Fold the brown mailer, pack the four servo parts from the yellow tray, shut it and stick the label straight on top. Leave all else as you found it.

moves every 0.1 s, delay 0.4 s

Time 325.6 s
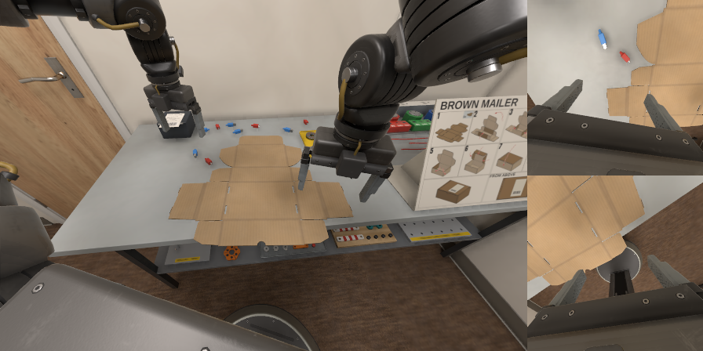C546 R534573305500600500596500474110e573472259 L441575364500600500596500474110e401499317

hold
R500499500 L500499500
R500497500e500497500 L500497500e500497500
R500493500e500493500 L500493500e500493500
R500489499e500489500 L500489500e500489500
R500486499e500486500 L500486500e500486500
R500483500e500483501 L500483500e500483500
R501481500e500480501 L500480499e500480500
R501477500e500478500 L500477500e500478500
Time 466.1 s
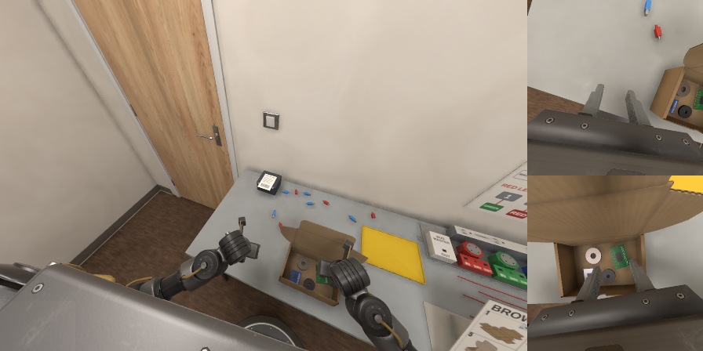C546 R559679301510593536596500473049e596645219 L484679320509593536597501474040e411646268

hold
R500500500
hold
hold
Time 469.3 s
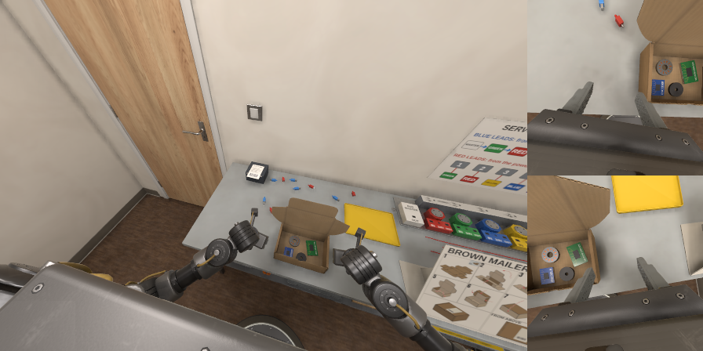C546 R580674313526585546596483477075e612636225 L496679336521587544587504451075e423648267

R494488511508482506500 L520488519510503491500
R497494504504491503500 L509493508
hold
hold
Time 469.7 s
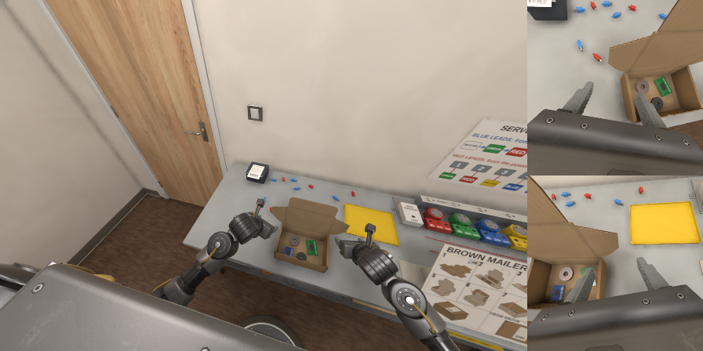C546 R583670327505570571600496496075e612637217 L508670347541573554579501438075e430649266

hold
hold
L501501501
R499500501 L501501502
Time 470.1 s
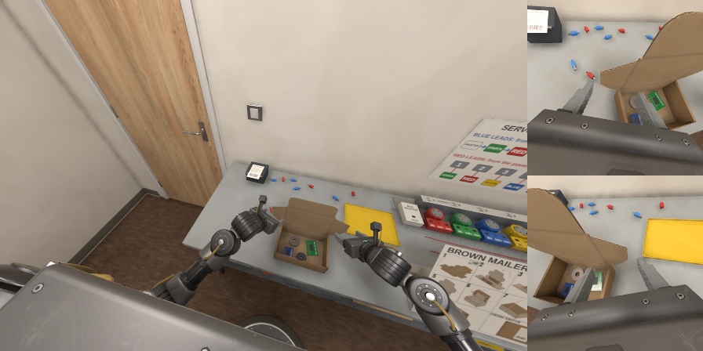C546 R581668328494566575600500508075e614636217 L511668350546567558578501437075e430649267

L500501501
hold
hold
hold
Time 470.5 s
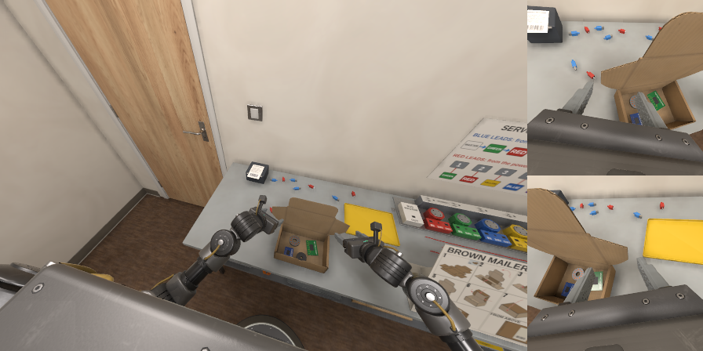C546 R581668328494566575600500508075e614636217 L511668350546567558578501437075e430649267

R498517518501499501500 L512516514500501499500
R495531533502499501500 L522529525
R492526525502500501500 L520525517501500499500
R490510506502501500500 L511511500
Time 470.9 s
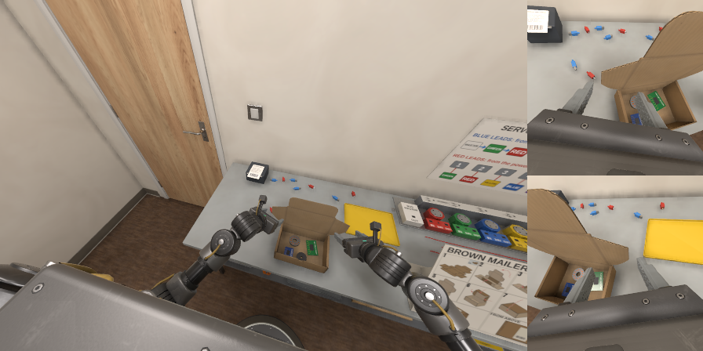C546 R581668328494566575600500508075e614636217 L511668350546567558578501437075e430649267

R489501488502502500500 L503501483500498500500
R488497481501504500500 L500497476500496501500
R484498481499505500500 L503497475499495501500
R480499486498506500478 L508498477497494502479
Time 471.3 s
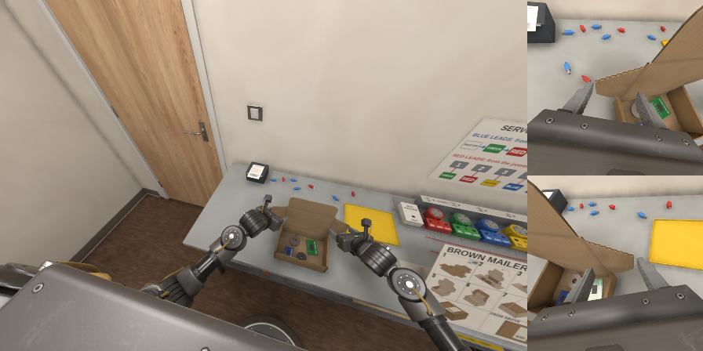C546 R579676336493565576600501509075e607640220 L518677356548566558578500437075e435649270

R477500491498506500500 L514500480496494502500
R478500494498506501460 L516499483497494501460
R484500495497508501460 L511500487497493502460
R488500498496509501460 L508500491496492502460
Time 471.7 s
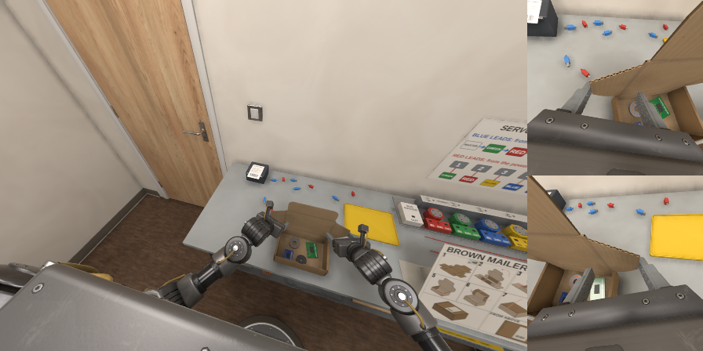C546 R576676331499565576600500502078e602643217 L517676349542567561582501443077e435650267

R493500500496511500460 L505500496496489502460
R497500501497513500470 L503501498497486501500
R500501500498515500500 L500501500498484501500
R502501499499516500500 L499501499499485501500
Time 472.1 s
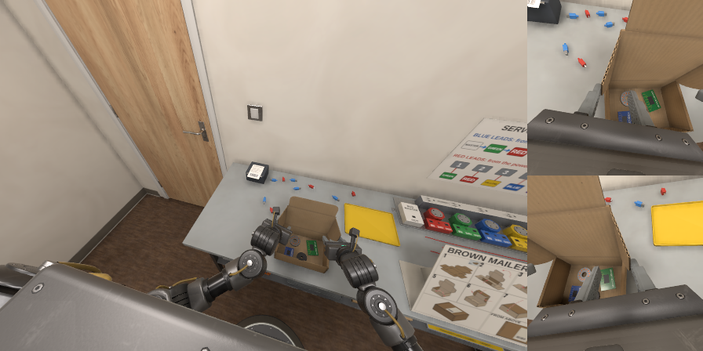C546 R568676328505568573600500493045e594646216 L522676342535571561587500450040e441649268

R500501498500510500500 L500501498499491501500
L500501498500497500500
R497504496504500498500e502500492 L498504496505500499500
R496507492510500496500e505501481 L497507492511500497500
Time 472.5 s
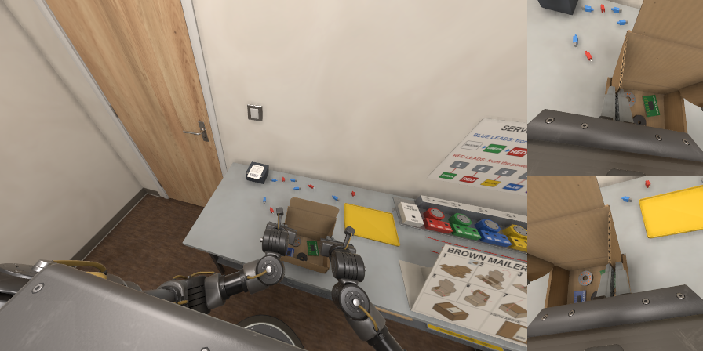C546 R567676328518571569597500475004e586648223 L522676342522574564595500468002e451647273

R496511489514500495500 L496511489516500496500
R496513488516499494500 L497514488519500496500
R496516489517499494500 L497516489520500496500
R496517490517499494500 L497517489520500496500
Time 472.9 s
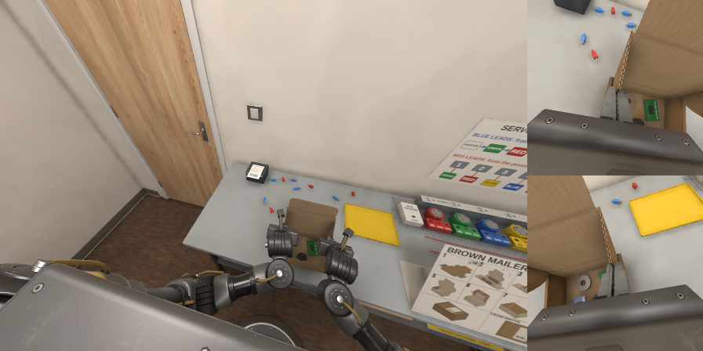C546 R567677326526566570594500466002e582649223 L521677340518570570597500475002e451648270

R496517491516500494500 L497518491519500496500
R497517492514500494500 L498518492518500497500
R497511495508500496500 L499512495510500499500
L499506497502500501500
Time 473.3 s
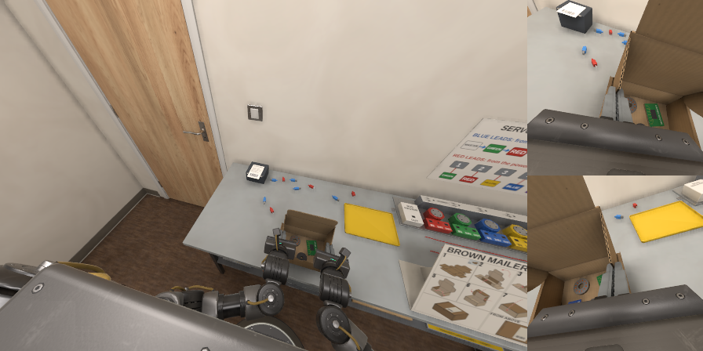C546 R566682322530544584594501466002e583649214 L520682337522546586597499476002e445650263

L500503499
R499502500
R499503499499500499500 L500504499499500502500
R499506499500500499500 L500507498500500502500
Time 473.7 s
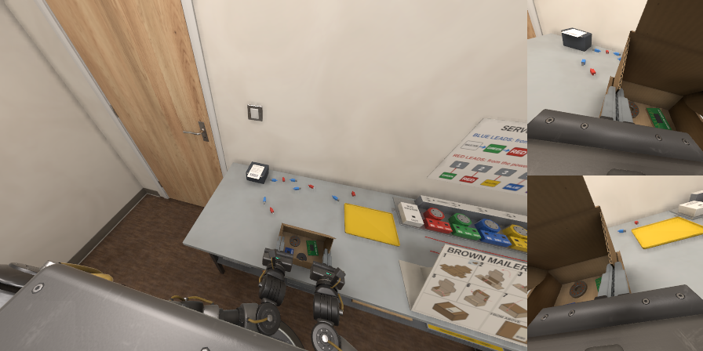C546 R565687320533526591594501466002e579649212 L519687334524525594597499475002e446650260

R499509498501500499500 L500510498501500501500
R499508498500500499500 L500509498
L500506499499500502500
hold
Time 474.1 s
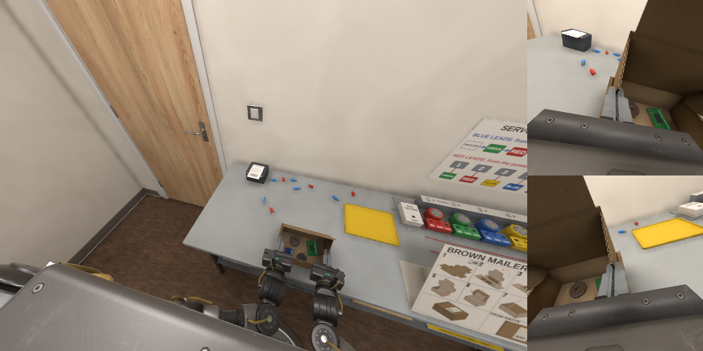C546 R565688320533524591594501466002e579650212 L519688334524523594597499475002e447650259

hold
L501503499498499502514
hold
L500502500
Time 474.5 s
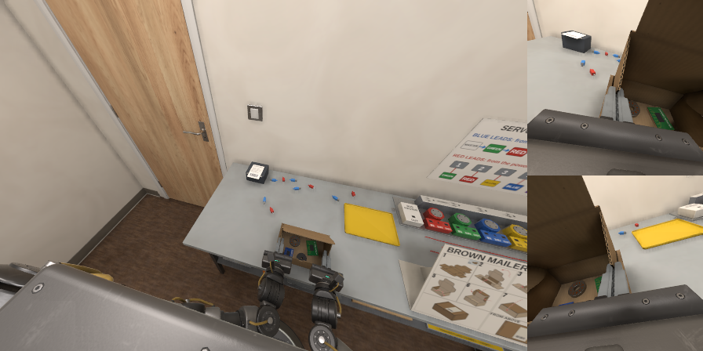C546 R565689319533522592594502466002e578650212 L519689334525521595597499475002e447650259

L500501501499500501500
L499500498
L496496484e492501495
L491491471500502500500e480502485
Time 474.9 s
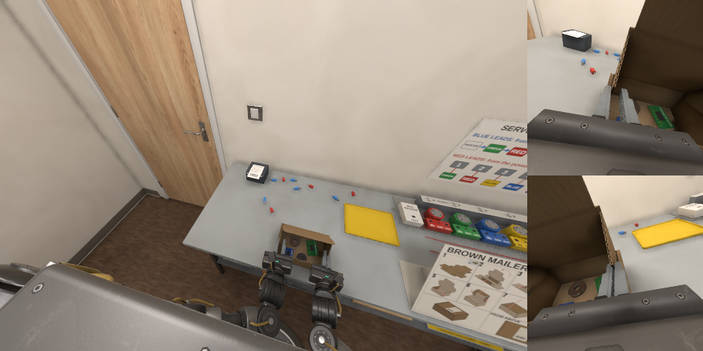C546 R565689319533522592594502466002e578650212 L519690333524523594597500476016e448650258

L484480471500512501500e447502492
L477469482500523502500e415496513
L476461492502530502500e404485537
L479455497504533503500
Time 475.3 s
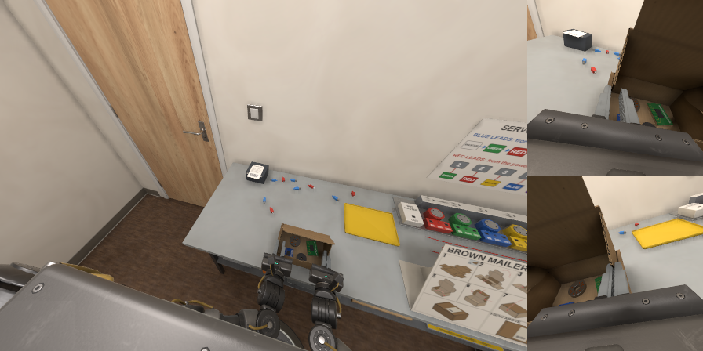C546 R565689319533522592594502466002e577650212 L518688327525523594597500474016e444651255

L489452502507533505500
L496448507510534508540
L505448512512533511540
L510448518513532514540e467440576
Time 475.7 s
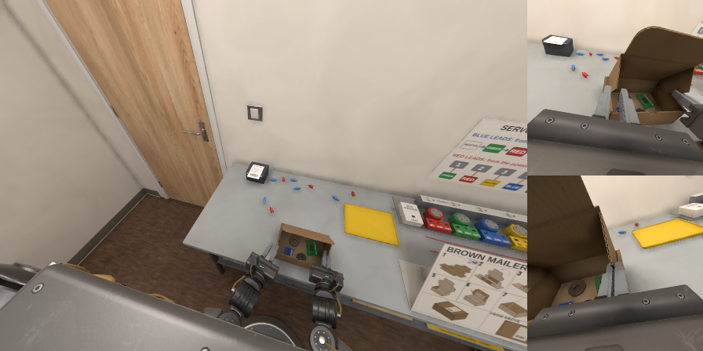C546 R565689319533523592594501466002e578650212 L510673322557523579581504441016e410645267

L519457524513530517540
L528468530512528521532
L539481529511525525500
L545493523509522528500
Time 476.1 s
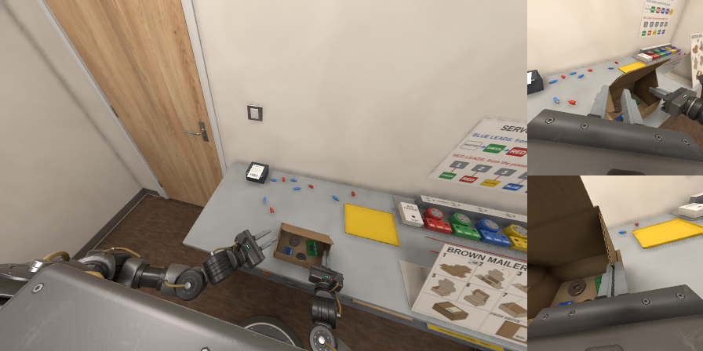C546 R565689319533523592594501466002e578650212 L510652326583524550545525414038e390626295

L548507511505519529500
L545516501503517530500e582456552
L526522489500510521500e558474529
L505522482497504510500e524496507
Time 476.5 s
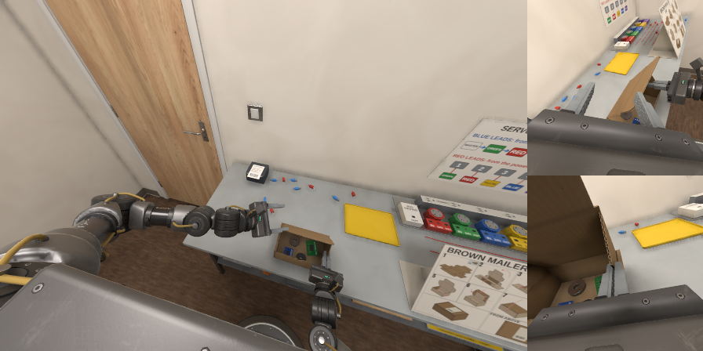C546 R565689319533523592594501466002e578650212 L525644335585546525501546411070e401605323

L493524482494501504500e504510496
L494522488493500502500
L496526493492500503500
L499530498492500504500
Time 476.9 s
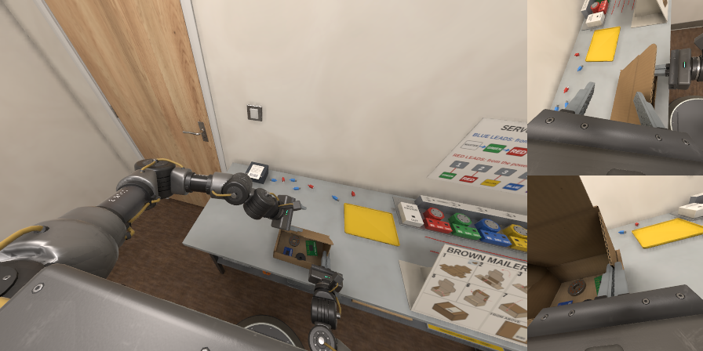C546 R564689319532522592594501467002e576650212 L536651333572568514474544414070e422594336

L500531501491500504500
L499530501491500503500
L499525504492500503500
L500521507493500503475
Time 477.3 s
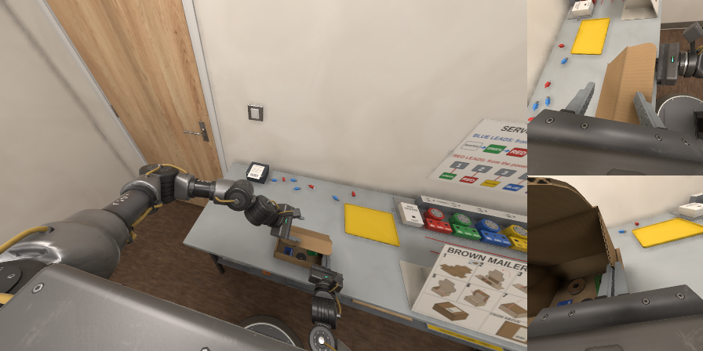C546 R565690319533523592594501466002e578650212 L535660329570572506473534410070e425598335

L501515507493500502500
L502511503494500502469
L501507502499500501500
L500505501504500499500
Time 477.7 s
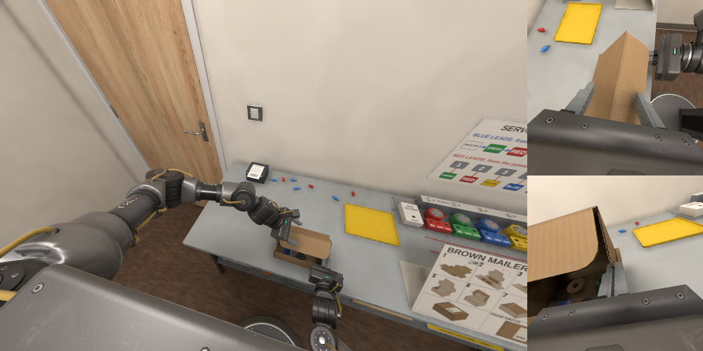C546 R565690319533524591594500466002e578650212 L535671330566575495471519406071e429602333

L499505499504500499500
hold
hold
hold
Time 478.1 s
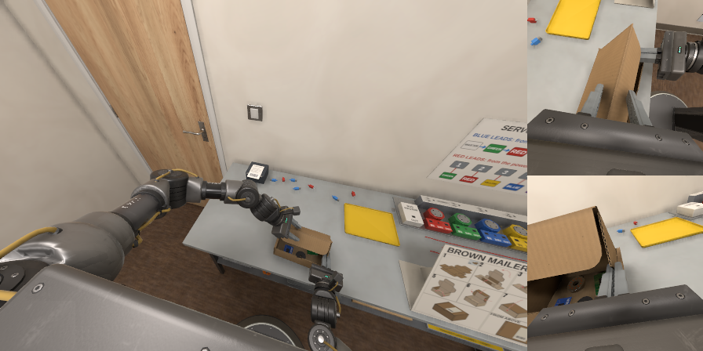C546 R565690319534524591594500465002e577650212 L535673331565576493471516406041e430602333

R499499501500499501510
hold
R499499500
hold
R498499493
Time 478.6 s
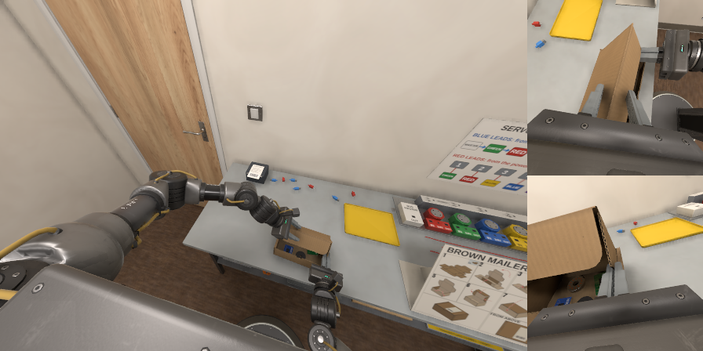C546 R565690319534524591594500465002e577650212 L535673332566575495471519406041e430603333

R493495479
R493491464496500501500e508497473
R499489456488500505500
R501492459481496508500 L499505501503502499500
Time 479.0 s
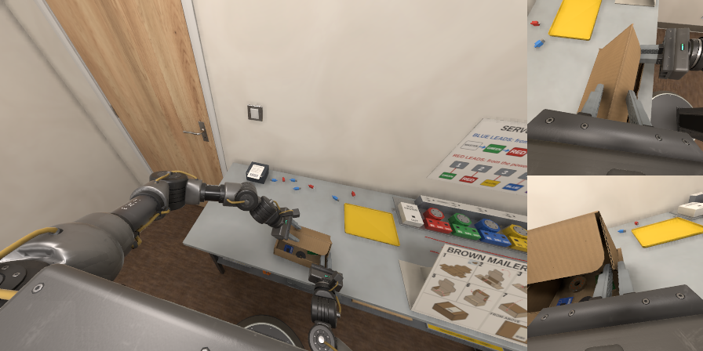C546 R564689318533524591594501466012e578650211 L535673331566575495471519406041e430603333

R491499469480489511500 L498509503509506497500
R483505480481485513500 L497514502513507496500
R482509489483485513500 L496517498513504496500e491511492
R488510494483489512500 L496517494512502496500e490514489
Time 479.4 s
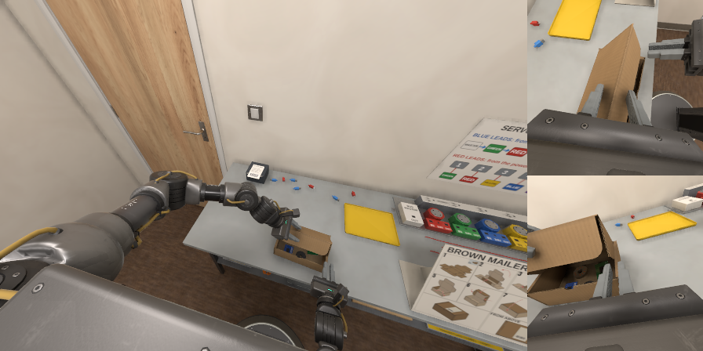C546 R563685302529539587595502468012e584647199 L535674331566575495470520407041e430603333

R495511499483494512500 L496518494512500496500e490518486
R501511504483499511500 L497518494512500496500
R506510507483502509500 L497518495511500496500
R508506506484505507500 L496515493504499498525
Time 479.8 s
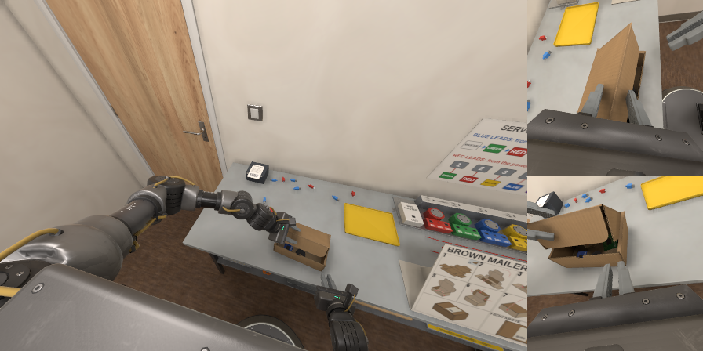C546 R556688296504563578598513484012e600642198 L534679330571571503465538414041e426608330

R508500503484506504500 L494510488490499504500
R503493496485504500500e506498516 L493506485479500508529
R498485487486502495500e485508503 L495506487476500509500
R493478478486500491500e459520487 L496510491477500509500
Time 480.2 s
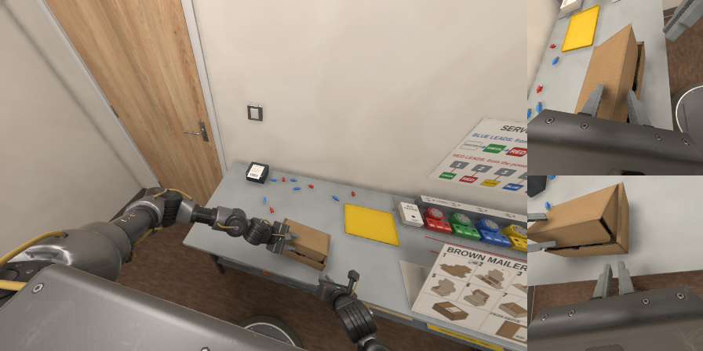C546 R558692297496579562595522478012e610638207 L533686327574566511467550420041e423615324

R488472470486497488500e450523486 L498513495481500508500
R488474472489497489500e462516495 L498514496487500506500
R492485484493498493500e482507502 L499513498493500503500
Re494503502 L499510499
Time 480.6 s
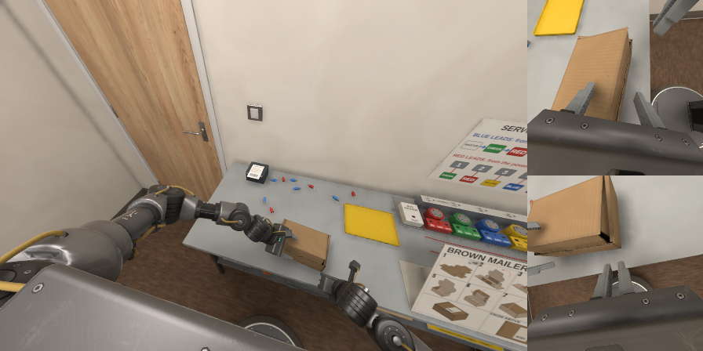C546 R557686293502589545595512471012e605641208 L531689322566575491464520409071e427611327

L500506500
hold
hold
hold
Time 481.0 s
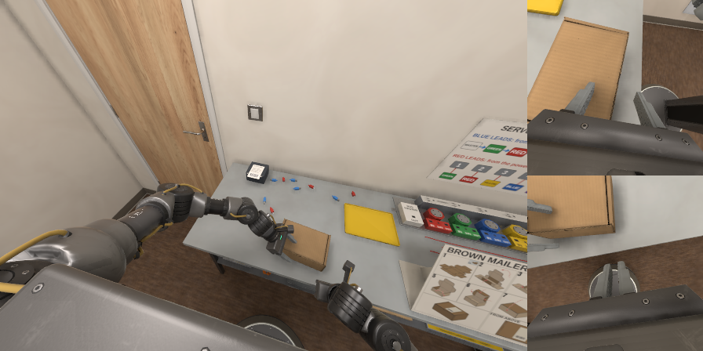C546 R554679285510593535597499474012e596645207 L531694321562576481463507407071e433612327

hold
hold
R499500500
hold
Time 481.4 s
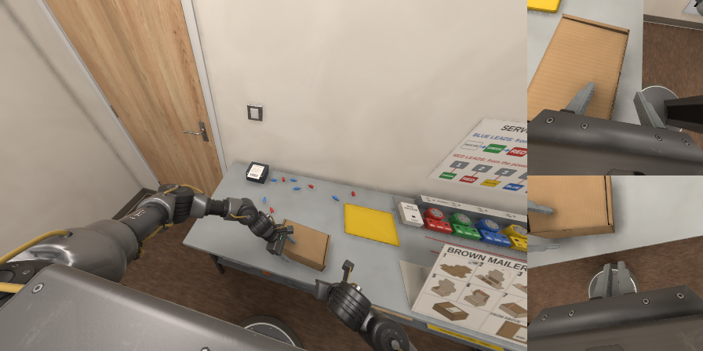C546 R554679285510593535596499474012e595645207 L530694321562576481463507407070e432612327

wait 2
L489487499504500493460
L474476498508499485500
L455480502510497482500
L443491508511496482500
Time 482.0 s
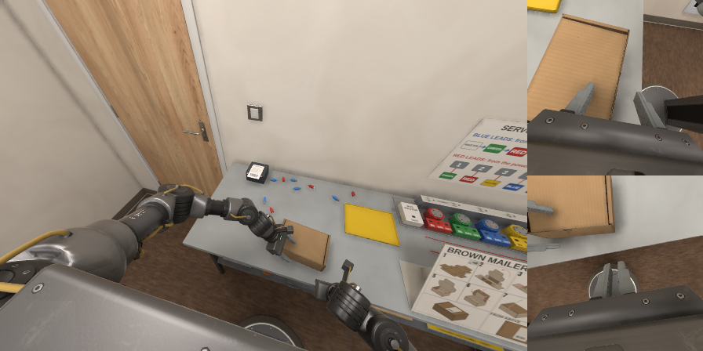C546 R554679285510593535596499474012e595645207 L530694321562576481463507407070e432612327

L435501513514495483500e430501466
L435504515516493485500e438499463
L434502516519492487500e444497461
L434497518521491489500e452496461
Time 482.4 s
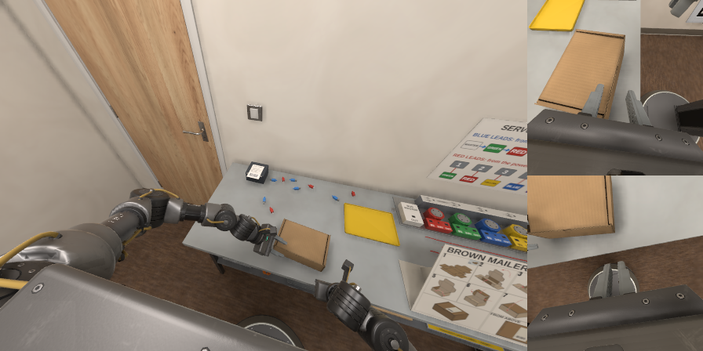C546 R554679285510593535596499474012e595645207 L515687322577563492469526408030e407613320

L433493518523489492500e458493463
L432490519524488494500e463492465
L434487518525488498500e468491468
L436485518525487501500e473491471
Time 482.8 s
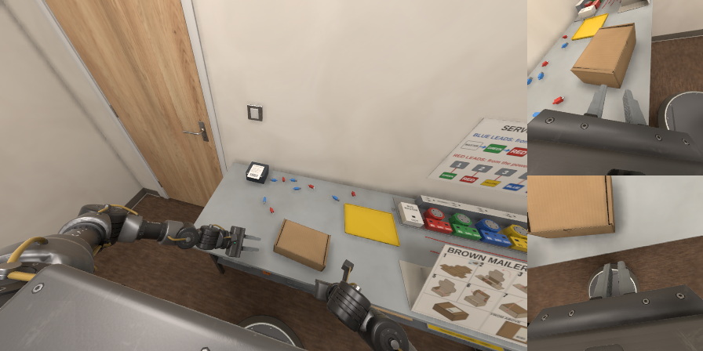C546 R554679285510593535596499474012e595645207 L488688329587547514486553416030e383611306

L438482517524486504500e476489474
L439481516524486507500e479488478
L440480514523487511500
L441481512521487513500
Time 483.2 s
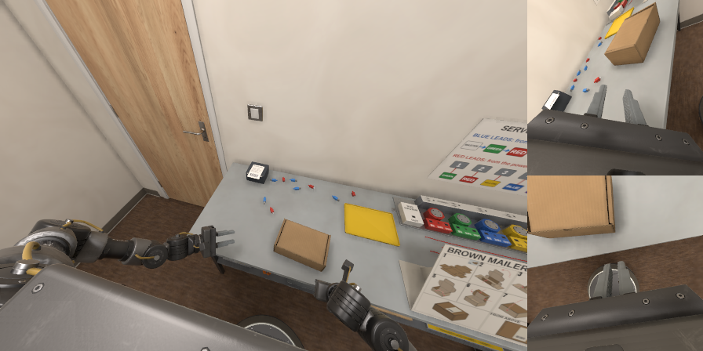C546 R554679285510593535596499474012e595645207 L461683337584534543500578438030e370607293

L442481512520488515500
L446482510519489515500
L466488507512493510500
L487496502
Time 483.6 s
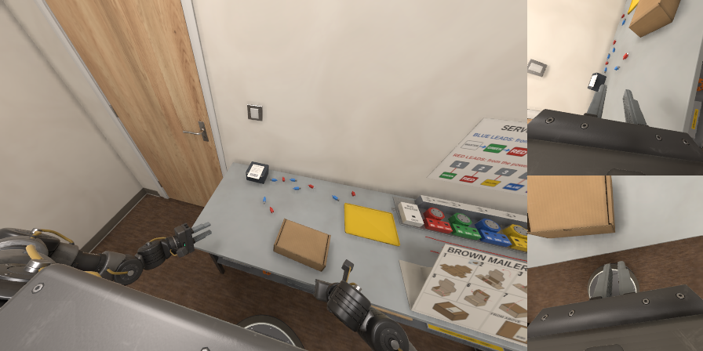C546 R554679285510593535596499474012e595645207 L437675343570527566497594465030e361601285

L499499501
hold
hold
hold
